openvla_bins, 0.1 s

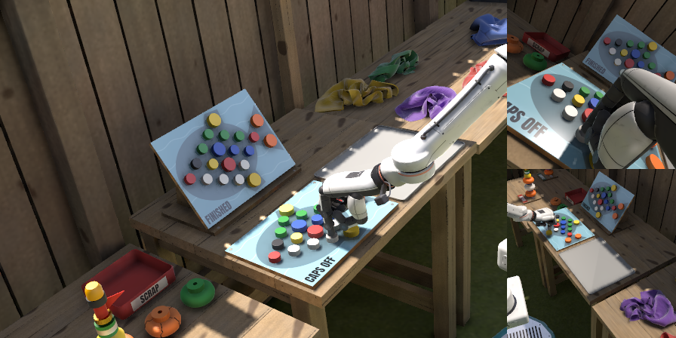R 196 151 1561, -14 83 54, -83 -39 39, 0, tips 30 62 114, 25 66 176, 9 62 105, -14 57 94, -31 55 85. Base. Camera 1764, -16 -87 -47

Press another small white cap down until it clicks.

128 118 124 129 128 128 0 128 128 128 128 128 128 128 128 128 128 128 128 128 128 128 128 128 128
